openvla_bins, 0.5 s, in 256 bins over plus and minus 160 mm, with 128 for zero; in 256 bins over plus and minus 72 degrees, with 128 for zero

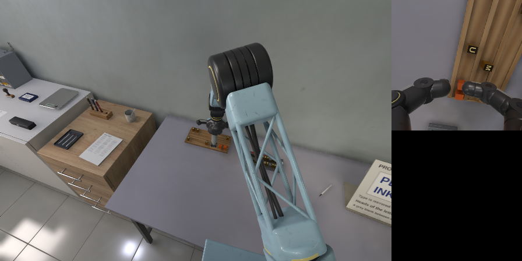R 107 59 1072, 2 69 73, 17 -72 67, 16, tips 0 -21 158, 30 125 157, 0 18 160, -30 125 157. Camera 1646, 0 -69 -72

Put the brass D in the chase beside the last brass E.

47 104 155 129 123 124 27 128 128 128 128 128 128 128 128 128 128 128 128
